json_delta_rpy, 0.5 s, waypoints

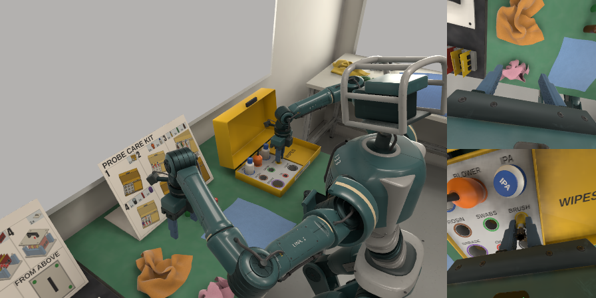R 445 -235 858, 1 -1 -100, 2 -100 1, 17. L 380 441 1048, 1 1 -100, 0 -100 -1, 69. Base. Camera -109 932 1753, 49 -67 -56, -81 -59 0

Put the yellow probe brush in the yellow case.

{"right": {"position": {"x": 0.0, "y": 0.0, "z": -0.8}, "rotation": {"roll": 0.4, "pitch": 0.3, "yaw": 0.0}, "grip": 0.28}}
